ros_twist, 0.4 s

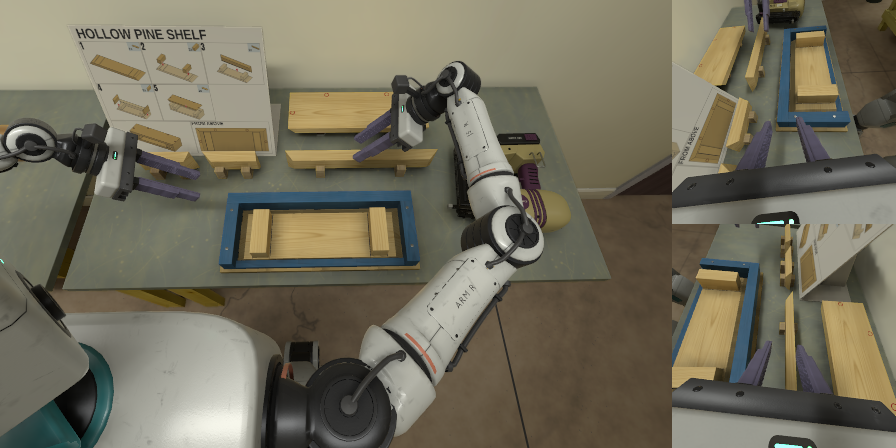R 573 -305 128, 8 62 -78, 99 -12 0, 45. L 466 74 142, 10 -68 -72, -99 -14 0, 45. Base. Camera 99 -227 738, 41 -2 -91, -3 -100 1

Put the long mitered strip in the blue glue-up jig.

right_twist: {linear: {x: 0.034, y: 0.021, z: -0.025}, angular: {x: -0.04, y: 0.01, z: 0.20}}
right_gripper: {position: 0.045}
left_twist: {linear: {x: 0.101, y: 0.177, z: 0.030}, angular: {x: 0.04, y: 0.01, z: 0.20}}
left_gripper: {position: 0.045}
cmd_vel: {linear: {x: 0.000, y: 0.000}, angular: {z: 0.000}}
